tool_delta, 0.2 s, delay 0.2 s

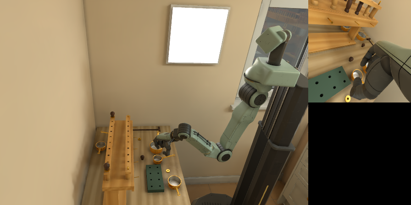R 93 963 1043, -7 100 -3, -63 -2 78, 23, tips 22 27 129, 22 85 131, 8 53 90, -13 48 80. Base. Camera 1147, 3 51 86, 100 -5 0

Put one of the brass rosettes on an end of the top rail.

R457479575501493526497t501503499i500499500m500499500r500501500 B500500500
